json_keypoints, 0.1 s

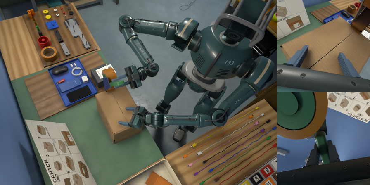R 503 -344 391, 88 -48 1, 41 73 -55, 22. L 549 -248 208, 16 -79 -59, -98 -19 0, 80. Base. Camera 936 -31 1268, -46 -19 -87, -55 83 11
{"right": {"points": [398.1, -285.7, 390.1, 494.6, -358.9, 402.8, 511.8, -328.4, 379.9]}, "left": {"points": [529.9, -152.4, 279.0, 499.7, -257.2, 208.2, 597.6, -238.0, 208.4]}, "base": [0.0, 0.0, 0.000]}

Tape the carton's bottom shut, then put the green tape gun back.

{"right": {"points": [413.2, -261.7, 382.1, 514.7, -326.1, 388.1, 522.7, -311.5, 376.2]}, "left": {"points": [531.1, -152.6, 269.1, 500.1, -255.3, 195.8, 598.0, -236.1, 195.3]}, "base": [-0.1, 0.1, 0.000]}
